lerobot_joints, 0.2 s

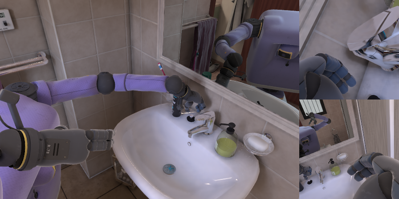R joints 112 39 -44 131 -97 90 -59, 405 -65 1202, 7 79 -62, 99 -13 -6, 83, tips 17 -11 104, 26 92 107, 7 92 107. L joints 93 36 -71 58 42 -68 28, 752 404 908, 3 31 -95, -98 -16 -9, 31, tips 17 -17 106, 26 -63 107, 7 -63 107. Torso joints 228. Camera 524 -414 1531, 3 82 -57, 100 -3 1
{"right_j1.pos": 111.6, "right_j2.pos": 38.7, "right_j3.pos": -44.3, "right_j4.pos": 131.1, "right_j5.pos": -96.9, "right_j6.pos": 89.6, "right_j7.pos": -58.6, "right_grip.pos": 100, "right_thumb_x.pos": 16.7, "right_thumb_y.pos": -10.8, "right_thumb_z.pos": 104.2, "right_index_x.pos": 26.3, "right_index_y.pos": 91.7, "right_index_z.pos": 106.6, "right_middle_x.pos": 7.2, "right_middle_y.pos": 91.7, "right_middle_z.pos": 106.6, "left_j1.pos": 92.5, "left_j2.pos": 36.4, "left_j3.pos": -71.1, "left_j4.pos": 57.6, "left_j5.pos": 42.0, "left_j6.pos": -67.6, "left_j7.pos": 28.1, "left_grip.pos": 38, "left_thumb_x.pos": 16.7, "left_thumb_y.pos": -16.9, "left_thumb_z.pos": 105.7, "left_index_x.pos": 26.3, "left_index_y.pos": -63.5, "left_index_z.pos": 106.8, "left_middle_x.pos": 7.2, "left_middle_y.pos": -63.5, "left_middle_z.pos": 106.8, "t1.pos": 228.0}

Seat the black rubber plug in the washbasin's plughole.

{"right_j1.pos": 111.6, "right_j2.pos": 38.7, "right_j3.pos": -44.3, "right_j4.pos": 131.1, "right_j5.pos": -96.9, "right_j6.pos": 89.5, "right_j7.pos": -58.6, "right_grip.pos": 100, "right_thumb_x.pos": 16.7, "right_thumb_y.pos": -10.8, "right_thumb_z.pos": 104.2, "right_index_x.pos": 26.3, "right_index_y.pos": 91.7, "right_index_z.pos": 106.6, "right_middle_x.pos": 7.2, "right_middle_y.pos": 91.7, "right_middle_z.pos": 106.6, "left_j1.pos": 92.3, "left_j2.pos": 36.5, "left_j3.pos": -71.1, "left_j4.pos": 57.7, "left_j5.pos": 41.9, "left_j6.pos": -67.4, "left_j7.pos": 28.2, "left_grip.pos": 37, "left_thumb_x.pos": 16.9, "left_thumb_y.pos": -17.1, "left_thumb_z.pos": 106.0, "left_index_x.pos": 26.3, "left_index_y.pos": -63.7, "left_index_z.pos": 106.8, "left_middle_x.pos": 7.2, "left_middle_y.pos": -63.7, "left_middle_z.pos": 106.8, "t1.pos": 228.0}
